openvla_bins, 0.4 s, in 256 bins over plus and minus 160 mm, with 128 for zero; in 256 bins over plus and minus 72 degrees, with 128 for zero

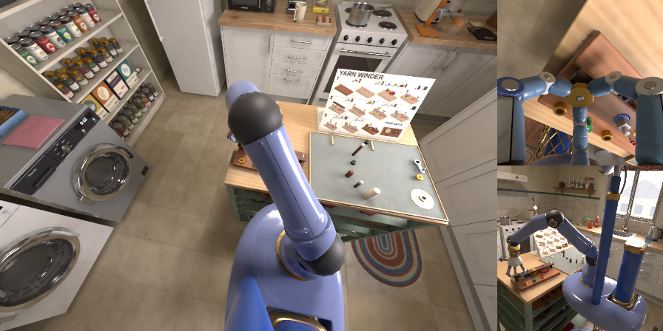R -32 -110 799, 0 50 87, 100 6 -3, 22, tips 0 -19 131, 16 9 131, -17 9 131. Base. Camera 712, 0 -50 -87

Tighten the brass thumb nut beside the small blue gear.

128 128 128 128 173 208 13 128 128 128 128 128 128 128 128 128 128 128 128
